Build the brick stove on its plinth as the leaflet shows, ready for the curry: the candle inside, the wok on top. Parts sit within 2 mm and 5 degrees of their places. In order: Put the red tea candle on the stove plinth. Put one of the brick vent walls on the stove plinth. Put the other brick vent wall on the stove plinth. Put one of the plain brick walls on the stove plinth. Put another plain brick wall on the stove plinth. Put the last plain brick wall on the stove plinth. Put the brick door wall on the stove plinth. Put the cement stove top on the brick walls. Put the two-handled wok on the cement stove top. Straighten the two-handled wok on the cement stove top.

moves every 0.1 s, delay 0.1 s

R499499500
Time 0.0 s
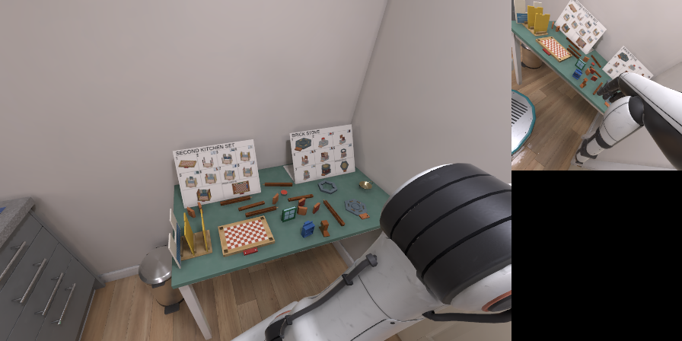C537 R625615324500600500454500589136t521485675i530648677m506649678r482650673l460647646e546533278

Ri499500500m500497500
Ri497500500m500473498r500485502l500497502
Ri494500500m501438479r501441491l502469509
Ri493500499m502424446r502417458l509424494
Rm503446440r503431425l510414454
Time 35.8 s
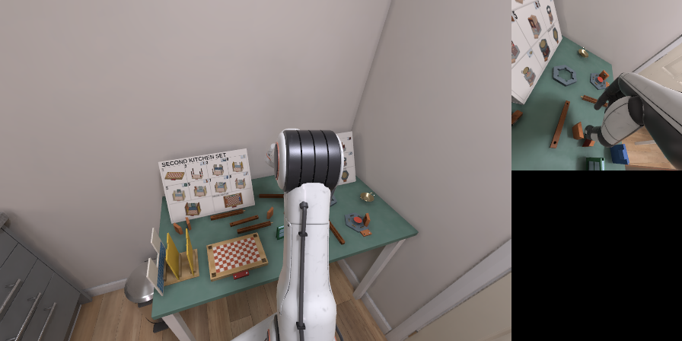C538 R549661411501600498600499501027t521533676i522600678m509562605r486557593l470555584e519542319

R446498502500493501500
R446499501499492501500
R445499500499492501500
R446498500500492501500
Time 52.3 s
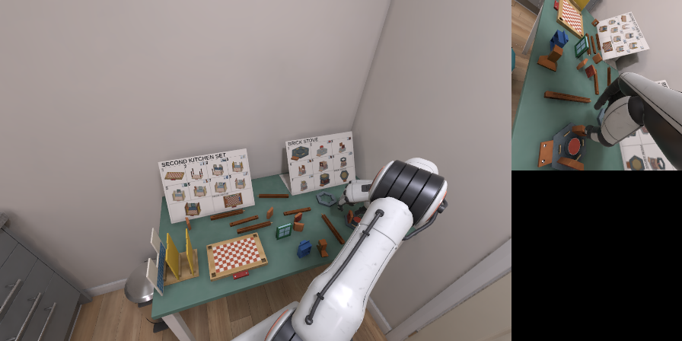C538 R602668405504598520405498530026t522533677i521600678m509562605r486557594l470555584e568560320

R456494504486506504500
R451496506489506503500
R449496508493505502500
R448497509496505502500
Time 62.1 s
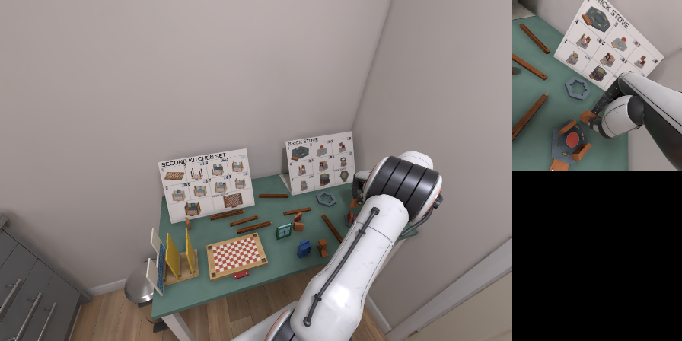C538 R619665419500600500476500597000t521552676i523579678m509564589r486560580l469560572e567559320

R499522495
R500520494
R501516494
R501513495
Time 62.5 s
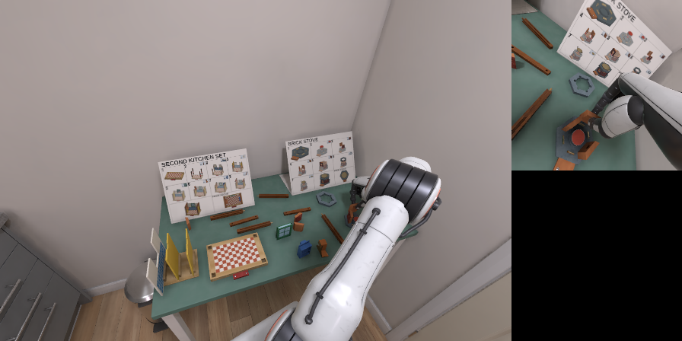C538 R619674417499600500475500597000t521552676i523579678m509564589r486560580l469560572e569562321

R500509497
R499506499
R499503500
R499503500
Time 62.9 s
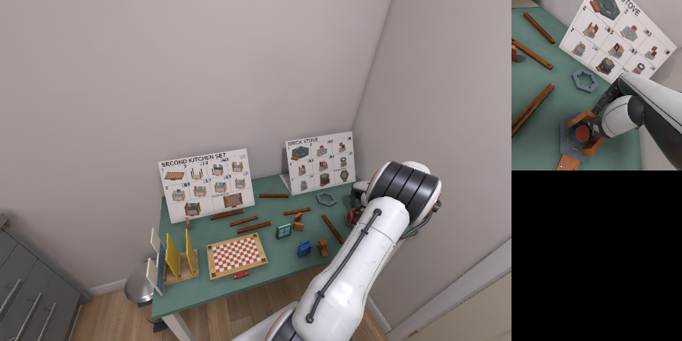C538 R619678416499600500475500597000t521552676i523579678m509564589r486560580l469560572e570563322

hold
hold
R499499499
hold
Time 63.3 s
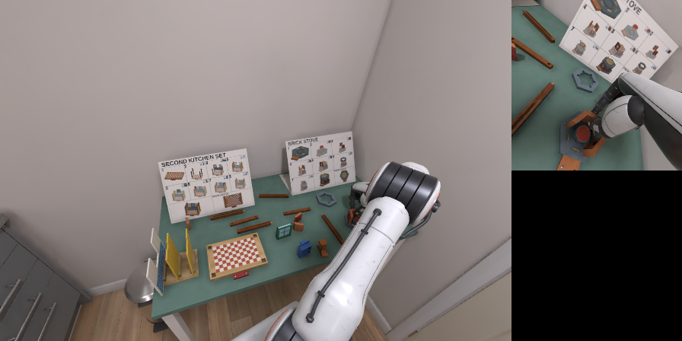C538 R619679417500600500475500597000t521552676i523579678m509564589r486560580l469560572e570563322

hold
hold
Rt501507498i501493498
Rt501500500i500499500
Rt500499500i500501500
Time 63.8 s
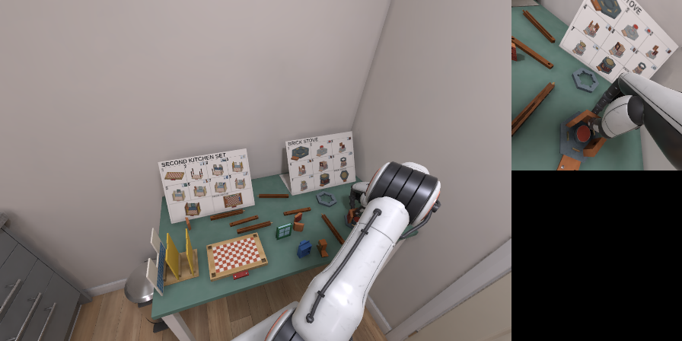C538 R619679417500600500475500597000t521551677i523581679m509564589r486560580l469560572e570563322

Rt500498500i500501500
Rt500498500i500502500
Rt500498500i499503500
Rt500492500i498510499m500497504r500500504l501497503
Rt500494500i499509500m500499505r500498505l500498504
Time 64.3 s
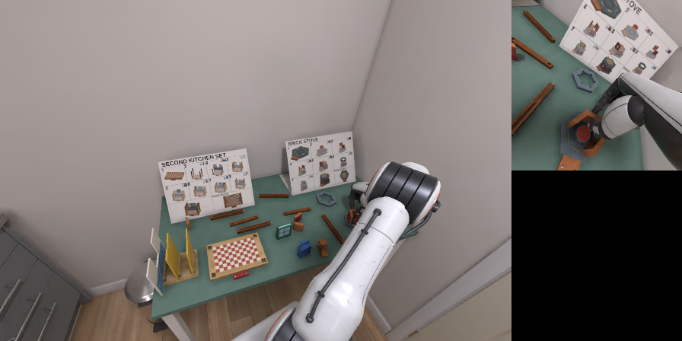C538 R619679416500600500475500597006t521547677i522585678m510564590r486560581l469559573e570563322

Rt500495500i499506500m499498510r500496506l501497508
Rm499500507r500498508l500499505
Rm500500504
Rm500500503r500501505l501500502
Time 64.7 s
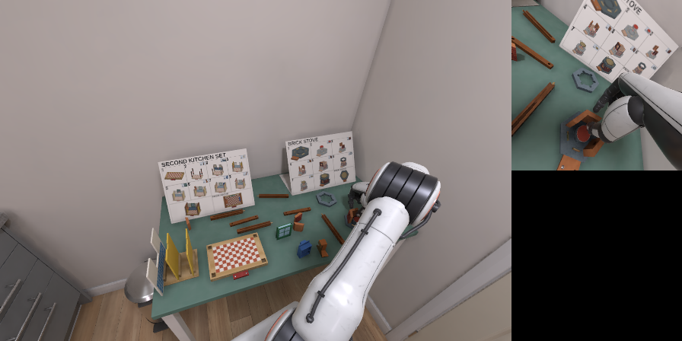C538 R619679416499600500475500597013t521542677i521591678m509562599r486557590l469556580e570563322

Rm500500503r500500503l501500502
Rr500500503l501500502
Rm500500503l500500502
R500495499t501495500i500505500m500500503
R500488499t501491500i500509500m500500503l500499502
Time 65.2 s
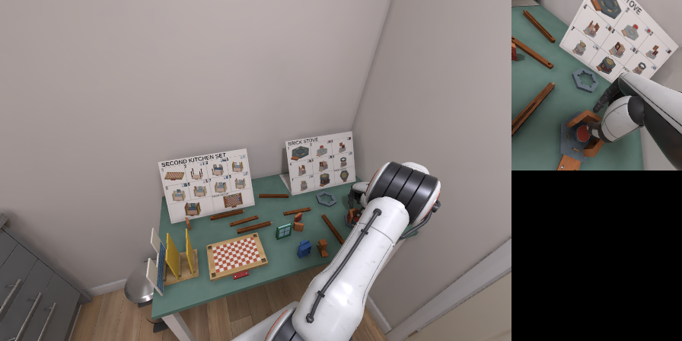C538 R619679416499600500475500597013t521542677i521591678m509561603r486557594l469556583e570563322

R495477499t500492500
R486467499500498500500
R473469498500495500500t500498500l501500500
R459480497500493500500
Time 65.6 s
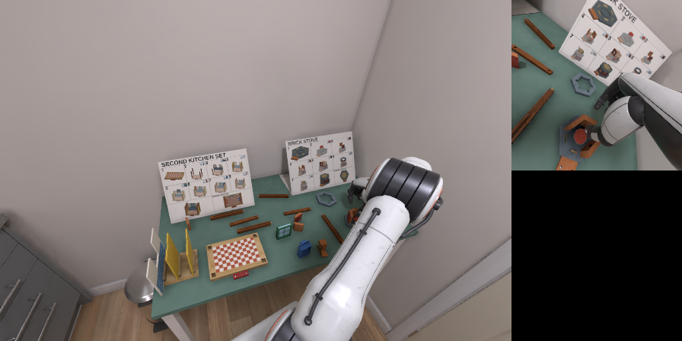C538 R615669416500600500473500596026t521534677i522600678m509562605r486557594l469555585e564556319

R451491496500492500500
R448496496499491500500
R447497495499491501500
R448498495500491501500
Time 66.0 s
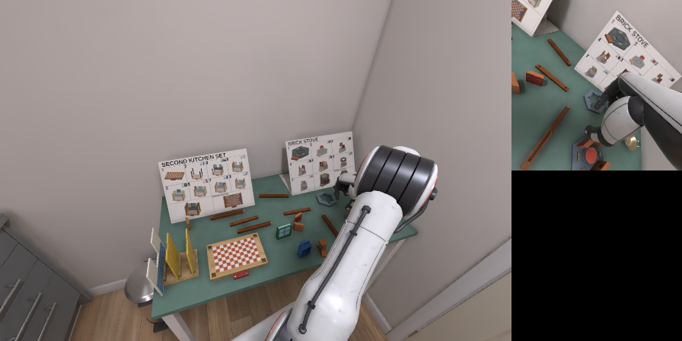C538 R594665415501600500461500592026t521533677i522600678m509562605r486557594l470556584e554548316

R449499495500492501500
R448499495499492501500
R448500494499491501500
R448501493500491501500
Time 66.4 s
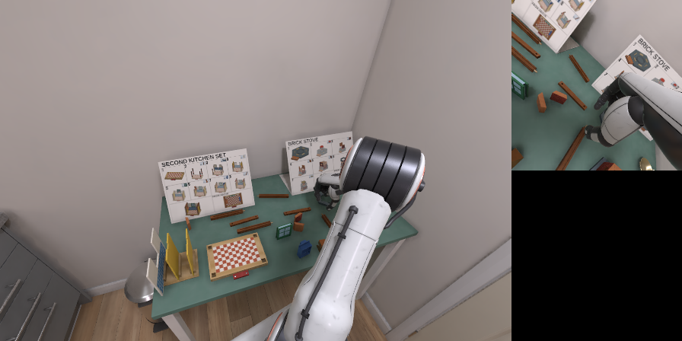C538 R572664413501600500450500587026t521533677i522600678m509562605r486557594l470556584e545543313

R452506494500492501500
R457514494500493501500
R469519495500495501500
R485517498
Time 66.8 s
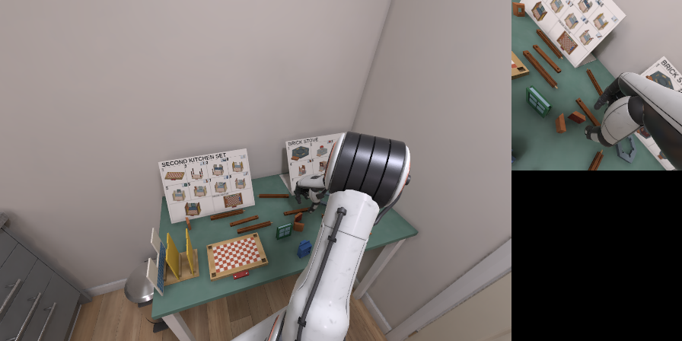C538 R552669410501600500440501580026t521533677i522600678m509562605r486557594l470556584e540542313

R496512499
R500506499
hold
hold
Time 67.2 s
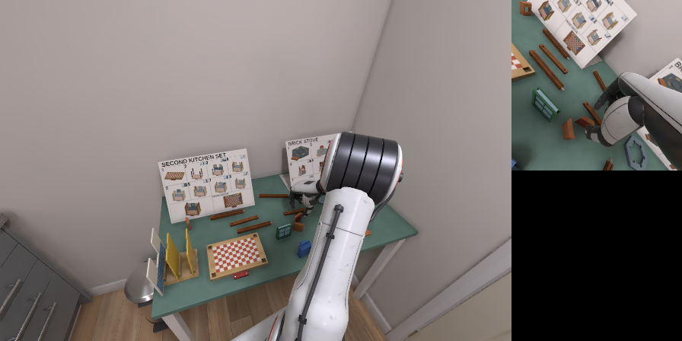C538 R550673410500600500440500580027t521533677i522600678m509562605r486557594l470556584e541543315

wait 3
R500499499
hold
hold
R501507498
R502515497500499500500
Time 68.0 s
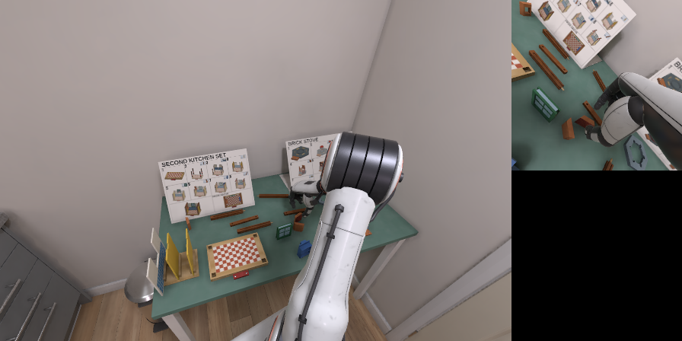C538 R550674410500600500440500580027t521533677i522600678m509562605r486557594l470556584e541543316

R501516498
R501511499
R500507499
R500505499
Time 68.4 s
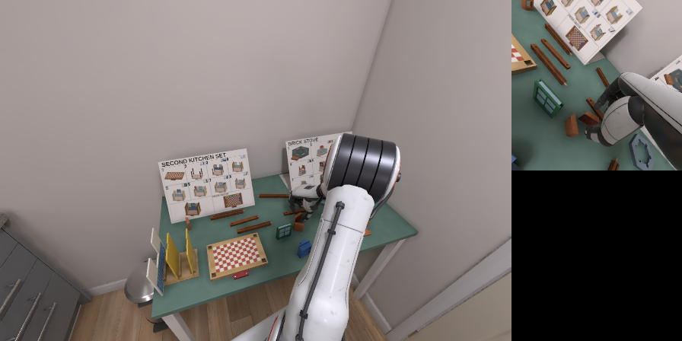C538 R551680410500600500439500579027t521533677i522600678m509562605r486557594l470556584e543545318

hold
hold
R499499499
hold
hold
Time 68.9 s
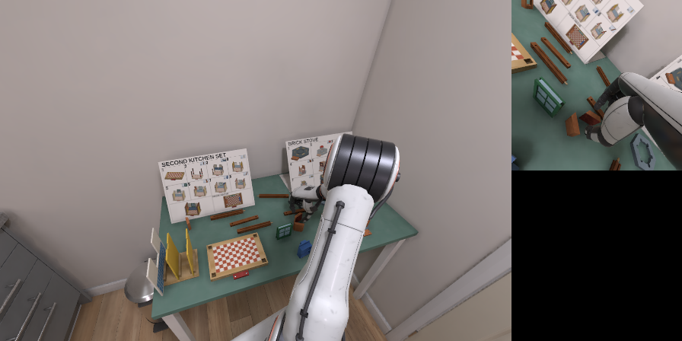C538 R551681410500600500439500579027t521533677i522600678m509562605r486557594l470556584e543546319

hold
Rt500505500i500494500
hold
Rt500505500i500494500
Rt500504500i500494500
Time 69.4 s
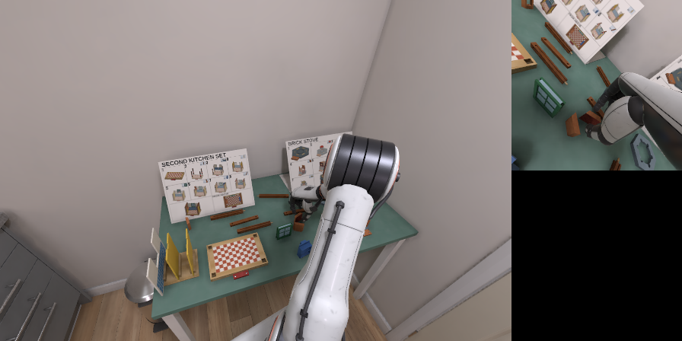C538 R551681410500600500439500579018t522538677i522594679m509561605r486557594l470556584e543546319

Rt500504500i500494500
Rt500504500i500493500
Rt499504500i500493500
Rt500504500i501493500
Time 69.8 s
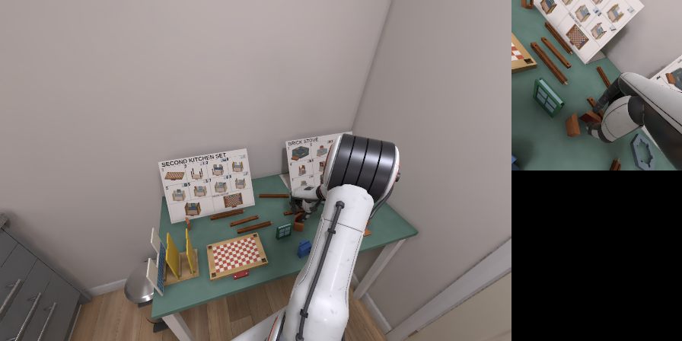C538 R551681410500600500439500579010t522542677i522586679m509562605r486557594l470556584e543546319

Rt500504500i501493500
Rt500505500i501493500
Rt500505500i501493500
Rt500505500i501493499
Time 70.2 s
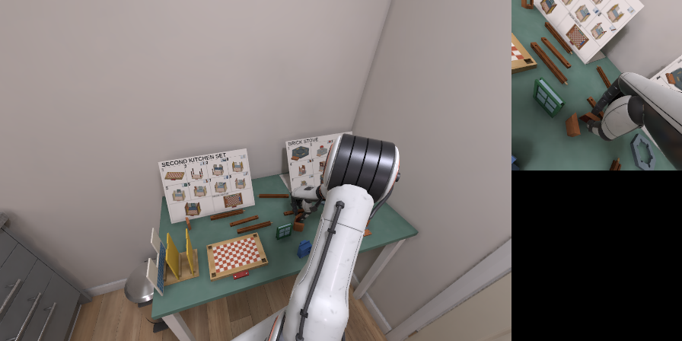C538 R551681410500600500439500579001t521548677i523579679m509562605r486557594l470556584e543546319

Rt500502499i500495498
Rt500508497i501491496m500500498r500500497l500500498
Rt501514496i502486495m500499495r500500496l501500496
Rt502516495i503485494r500500496
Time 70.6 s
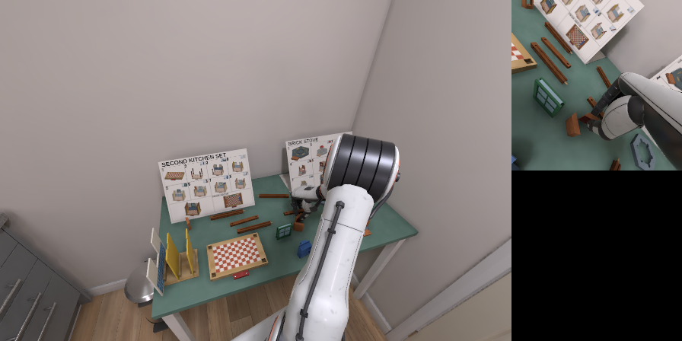C538 R551681410500600500439500579000t521548676i523576678m509561603r486557592l470556582e543546319

Ri503485495m500500495r500500496l501501496
Rm500500495r500500496l501501496
Rr500500496
Ri502484494m500500496r500501496l500501497
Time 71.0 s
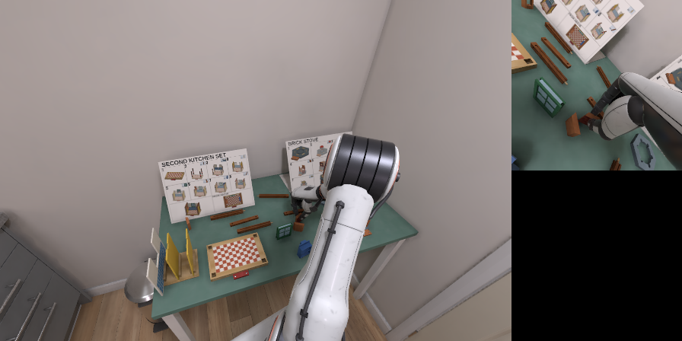C538 R551681410500600500439500579000t521550676i524577679m509561596r486557586l471557577e543546319

Rm500500496r499501496l500501497
R500495499
R500488499t502514496m500501496r499501496l500501497
R502478498500503500500
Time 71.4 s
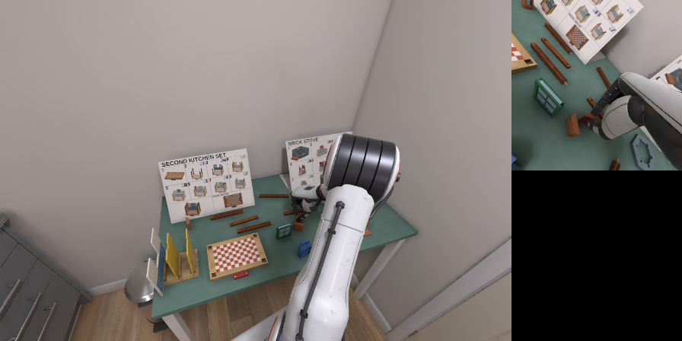C538 R551678409500600500439500580000t521549676i524576679m509562591r486558582l470558573e542545318

R506468497500507500500
R512467494501512500500m500502498r500502499l500501499
R516474493501515500500
R518481492501517501500
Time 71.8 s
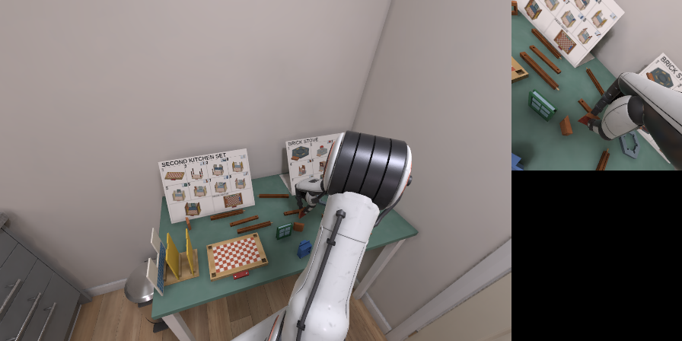C538 R556666408500600501453499588000t521549676i524576679m509564589r486560580l469559572e539539308

R518485492502517501500t503514496r500502499
R519488492503517500500
R519490493503517500500
R519492493502518500500
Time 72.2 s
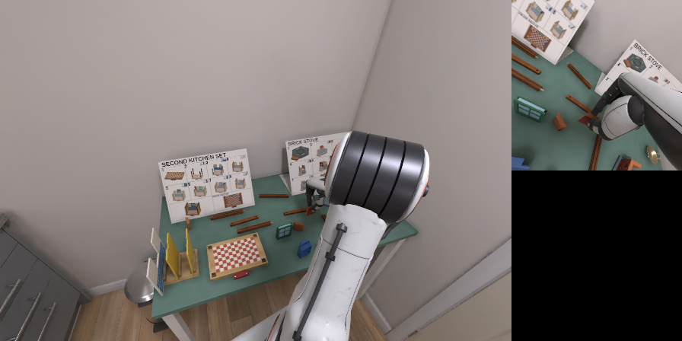C538 R565660405499600506482494598000t521549676i524576678m509564589r486561579l469559572e537535300

R519494493502517499500
R519497494503517499500
R519499494503517499500
R520500494502517499500
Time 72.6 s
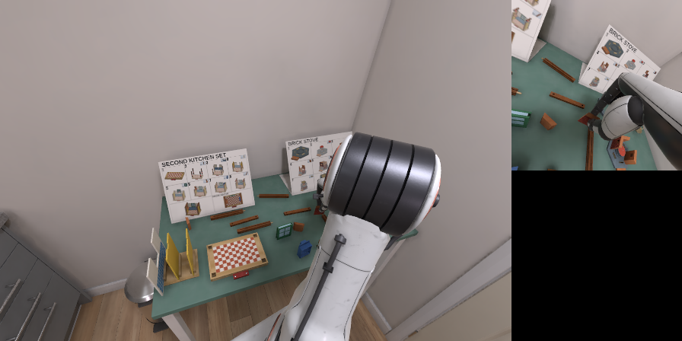C538 R573659403501600510505490599000t521549676i524576678m509564589r486561579l469559572e535533295

R521499495502517499500
R520499496502517498500
R521499496501518498500
R522500496500518499500
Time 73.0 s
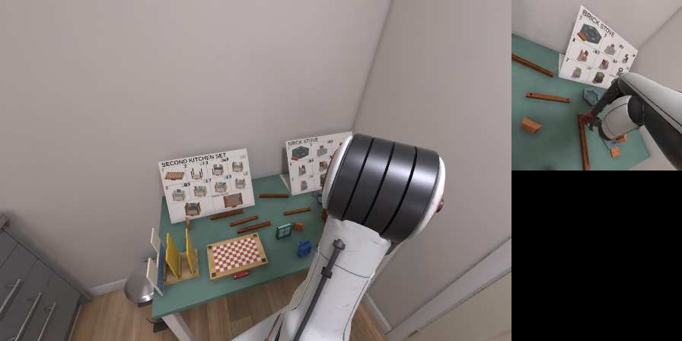C538 R583659401504599512531487594000t521549676i524576678m509564589r486561579l469559572e534533293

R523499497500517499500
R523499498499517499500
R523499498498515499500
R523498498498514499500
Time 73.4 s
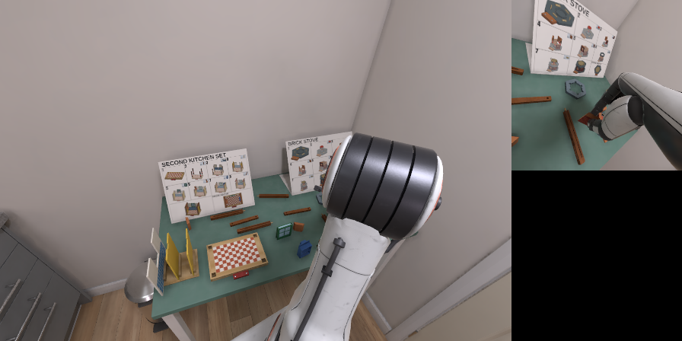C538 R594660399507599510556488582000t522549676i524576678m509564589r486561579l469559572e534533295

R527497499497515500500
R533498500497516502500
R539502501497514502500
R542505502498512501500
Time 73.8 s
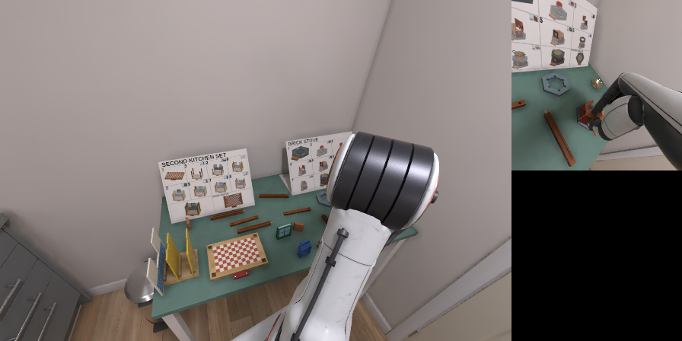C538 R607660399506600505571493570000t522549676i524576678m509564589r486561579l469559572e539536300

R529509502499508501500
R513510501
R503506500500500499500
hold
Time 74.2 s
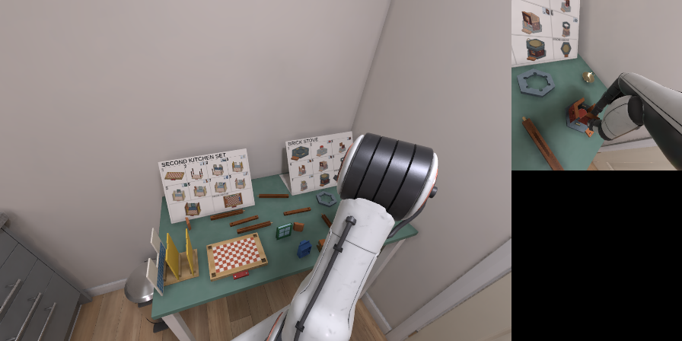C538 R615665400504600503576495565000t522549676i524576678m509564589r486561579l469559572e544539305

R500498500
R500498500
hold
R499500499
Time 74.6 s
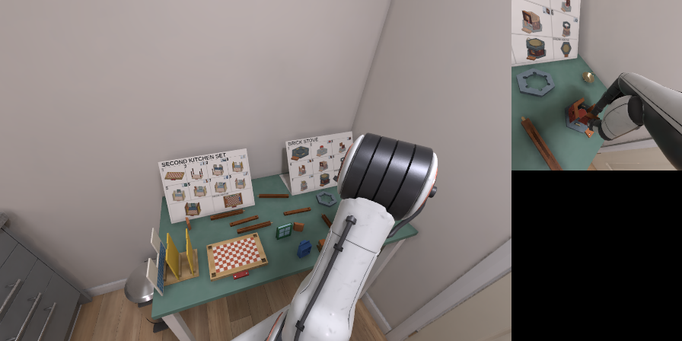C538 R615665400505600503576495565000t522549676i524576678m509564589r486561579l469559572e544539305

R499507500500498500500
R498516500499497500500
R500521502
R502521504
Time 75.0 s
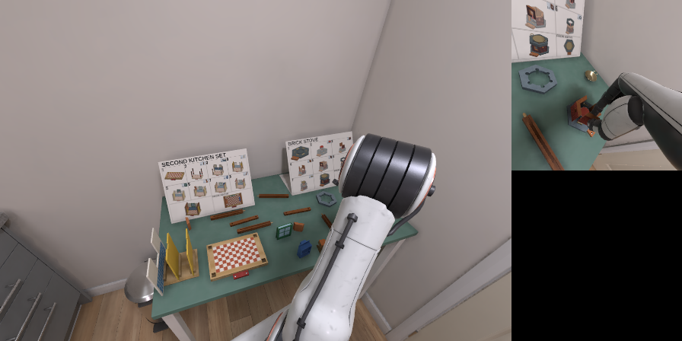C538 R615671400504600502574495567000t522549676i524576678m509564589r486561579l469559572e546541309

R503517503
R502512502t504514496
R501507501501500500500
R500505500
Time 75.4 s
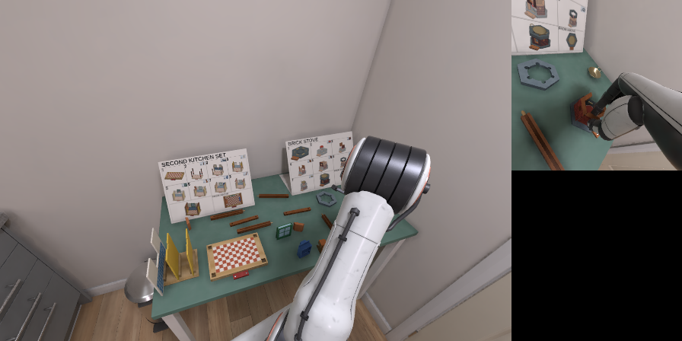C538 R616678401504600502574495567000t522549676i524576678m509564589r486561579l469559572e549544312

R500503500
R500503500
hold
R499500499
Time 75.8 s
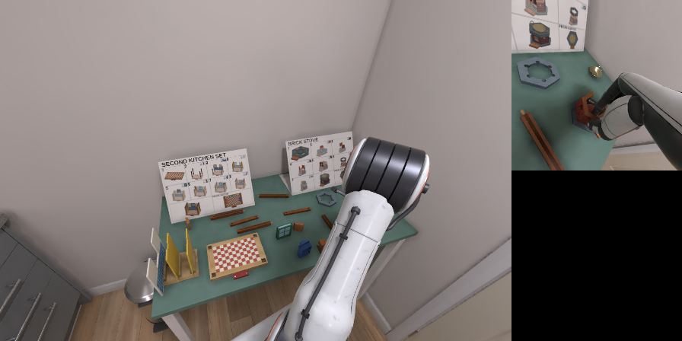C538 R616679402504600503574495567000t522549676i524576678m509564589r486561579l469559572e550545313

hold
hold
Rt502512497i501488496
Rt501504499i501495499
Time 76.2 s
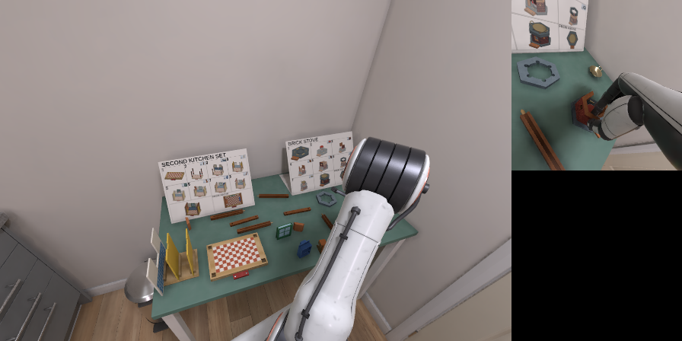C538 R616679401504600503574495567000t522549676i523576678m509564589r486561579l469559572e550545313

Rt500499500i500501500
hold
Rt501498500i500501500
Rt501498500i500502500
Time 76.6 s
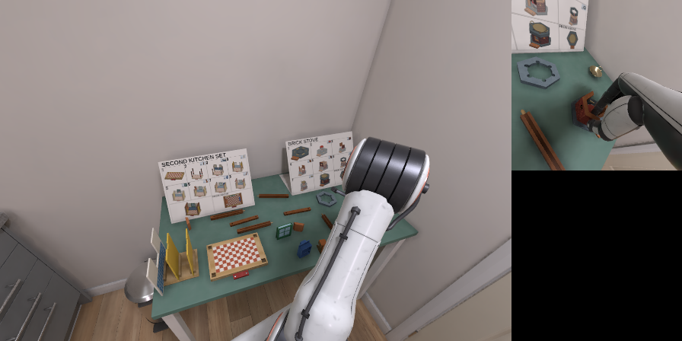C538 R616679401504600503574495567003t522547676i523578679m509564589r486561579l469559572e550545313

Rt500495500i499506500m500499502r500499501l500499501
Rt500492500i498517500m500498507r500496504l501498505
Rt499494500i498512499m500499505r500498504l500498504
Rt499498500i499506499m500499510r500498509l501498508
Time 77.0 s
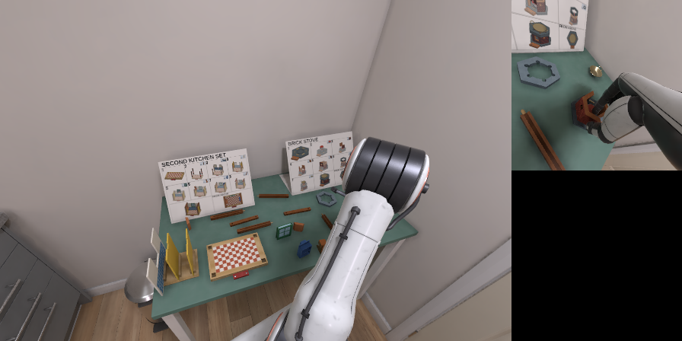C538 R616679401504600503574495567016t522540676i522591679m509562594r486558583l469557576e550545313

Rt499502500m499500506l501499505
Rm499501506r500499504l501500503
Rm500500503r500500503l500500502
Rm500500503r500500503l500500502
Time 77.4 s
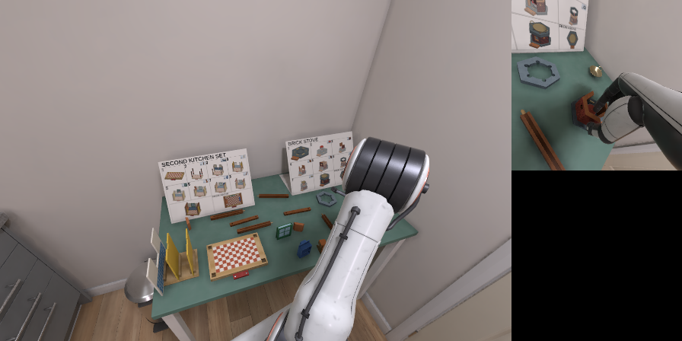C538 R616679401504600503574495567014t521542676i522592678m509562601r486557590l469556581e550545313

Rm500500503l500500502
Rt500497500i499503500m500500503r500500503l501500502
R499495499t500491500i499508500
R499490499l501499501
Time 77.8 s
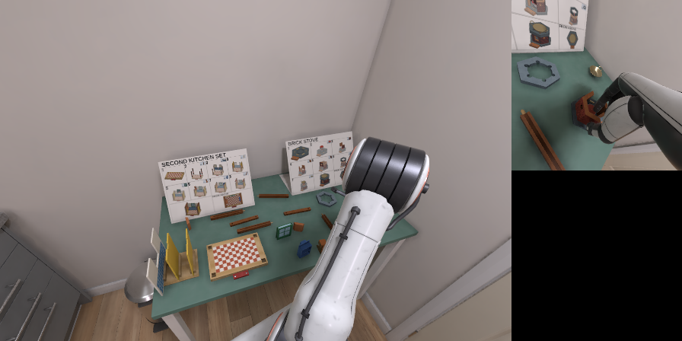C538 R616679401504600503574495567018t521538676i521595678m509562605r486557594l470556584e549544313

R498481499l500499501
R496474499500499500500i500502500
R488475498499496501500
R478483497498494502500
